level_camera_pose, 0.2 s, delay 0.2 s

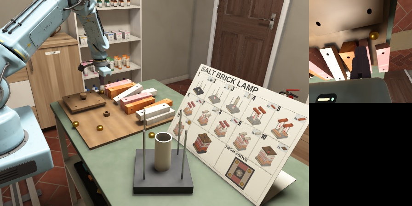R -253 455 1094, 0 100 -1, -57 1 82, 0. Base. Camera 544, 1 46 89, 100 -2 0
R437614524500600499443501582000 B500500500

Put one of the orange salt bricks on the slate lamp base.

R436614524500600500443500582000
